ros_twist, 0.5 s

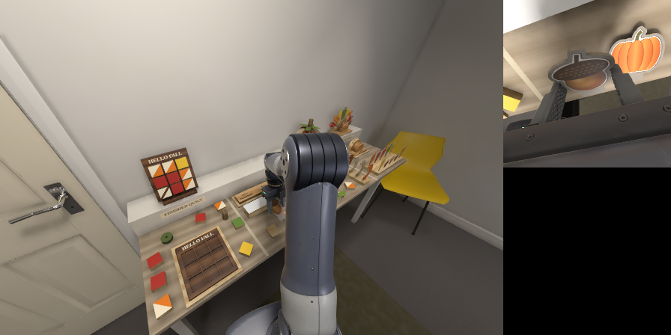R 467 -105 88, -17 -6 -98, 30 -95 1, 59. Base. Camera 25 130 664, 78 -21 -59, -26 -96 0

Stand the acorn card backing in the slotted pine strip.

twist: {linear: {x: 0.094, y: -0.067, z: 0.032}, angular: {x: 0.21, y: -0.67, z: 0.00}}
gripper: {position: 0.049}
cmd_vel: {linear: {x: 0.000, y: 0.000}, angular: {z: 0.000}}
